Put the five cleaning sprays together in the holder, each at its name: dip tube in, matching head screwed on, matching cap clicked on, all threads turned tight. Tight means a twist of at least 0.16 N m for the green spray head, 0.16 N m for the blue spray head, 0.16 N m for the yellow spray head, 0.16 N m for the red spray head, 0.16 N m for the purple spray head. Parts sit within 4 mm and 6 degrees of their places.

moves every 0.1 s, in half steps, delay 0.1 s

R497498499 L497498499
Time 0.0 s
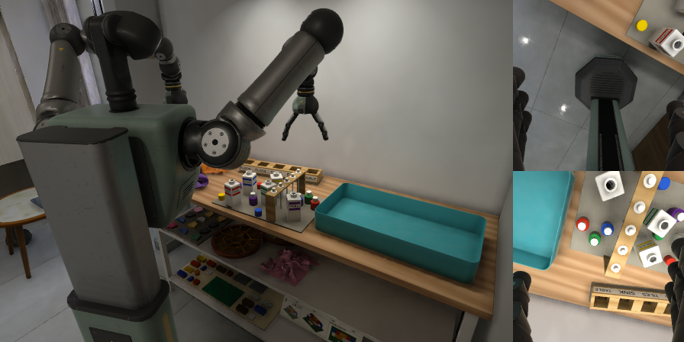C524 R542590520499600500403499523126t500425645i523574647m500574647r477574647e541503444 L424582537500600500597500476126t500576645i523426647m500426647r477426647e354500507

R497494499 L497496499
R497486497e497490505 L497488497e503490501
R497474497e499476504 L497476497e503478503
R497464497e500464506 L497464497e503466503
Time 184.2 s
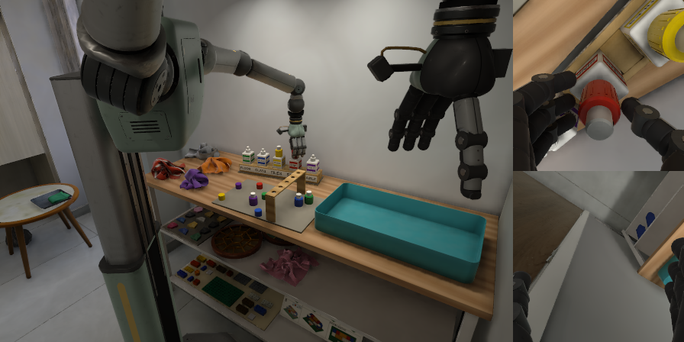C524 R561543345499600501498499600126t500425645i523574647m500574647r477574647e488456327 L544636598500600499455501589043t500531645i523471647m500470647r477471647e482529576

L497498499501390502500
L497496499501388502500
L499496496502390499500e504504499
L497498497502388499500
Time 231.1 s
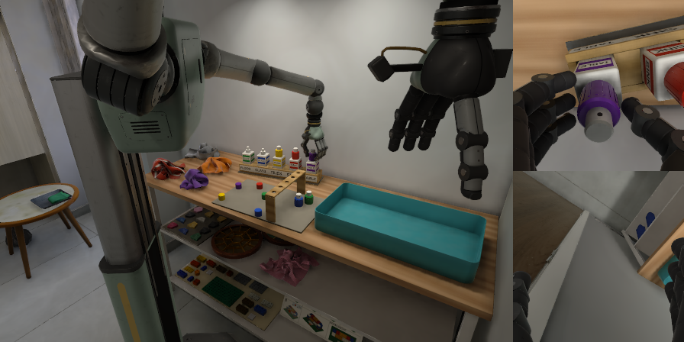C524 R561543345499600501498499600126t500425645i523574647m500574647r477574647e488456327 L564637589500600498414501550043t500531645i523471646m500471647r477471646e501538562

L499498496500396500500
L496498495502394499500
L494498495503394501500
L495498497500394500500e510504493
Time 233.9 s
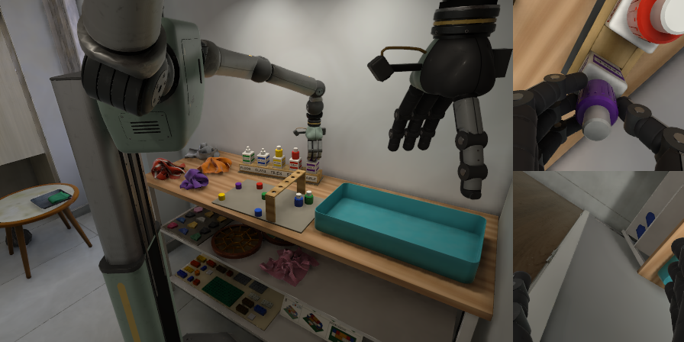C524 R561543345499600501498499600126t500425645i523574647m500574647r477574647e488456327 L564637589500600499519501598031t500524645i523481646m500475647r477481646e502533563

L499498498500606500500t500496499m500509498
L499498496499604498500t500494499i500502500m500510498r500501500
L499498496499604498500t500493498r500502500
L499496496500604500500
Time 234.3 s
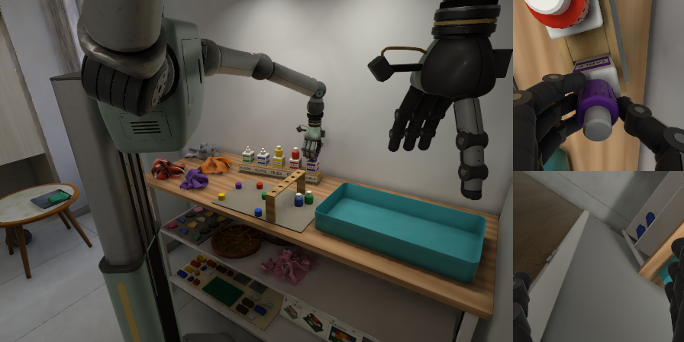C524 R561543345499600501498499600126t500425645i523574647m500574647r477574647e488456327 L564637589500600499583501556031t500524645i523481646m500475647r477481646e503530563

L499498496500590500500t500495498m500509498
L497498497500572500500t500497499m500506498r500499500e510486493
L497496497500540500500t500499500m500502500r500499500
Lt500501500i500499500m500499500
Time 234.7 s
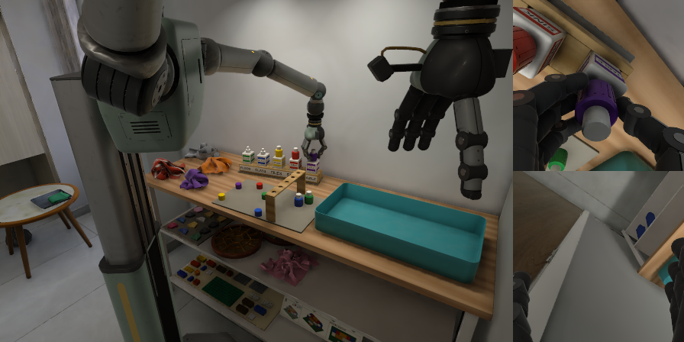C524 R561543345499600501498499600126t500425645i523574647m500574647r477574647e488456327 L564637588500600499600500499031t500523645i523482646m500475648r477482646e504527562

Lr500499500
Lt500501500i500498500r500498500
Lt500501500i500498500m500499500
Lt500503500i500496500m500497500r500496500
Lt500507500i500492500m500494499r500492500
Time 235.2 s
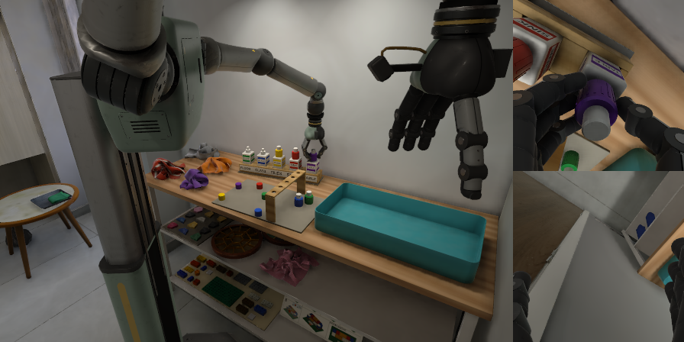C524 R561543345499600501498499600126t500425645i523574647m500574647r477574647e488456327 L564637588500600499600500497035t500525645i523480646m500472648r477479646e504527562

Lt500506500i500492500m500496499r500492500
Lm500498499
Li500496501m500501500
Lm500502500
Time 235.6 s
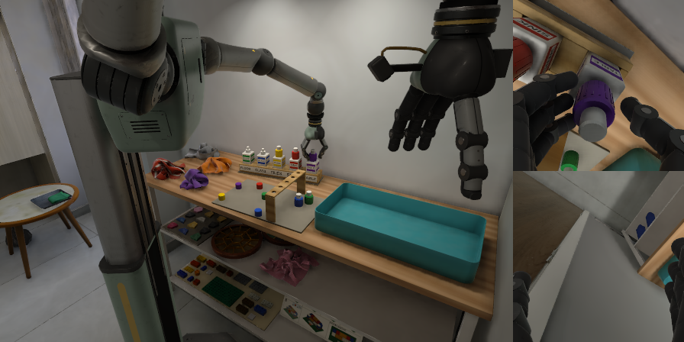C524 R561543345499600501498499600126t500425645i523574647m500574647r477574647e488456327 L564637588500600499600500498044t500531645i523472646m500469647r477471646e504527562

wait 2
L496498499500474500500
L493498498500444500500
L493498498500418500500
L496498499500402500500
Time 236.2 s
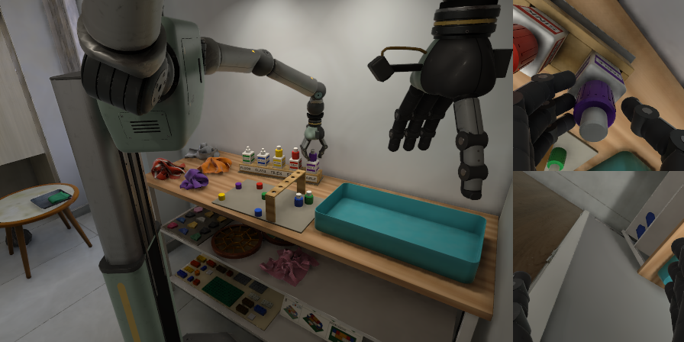C524 R561543345499600501498499600126t500425645i523574647m500574647r477574647e488456327 L564637588500600498598501517043t500531645i523471647m500470647r477471646e504528563

L496498499500396500500
L496498499503396501500
L496498499503396501500
L497498497500394500500
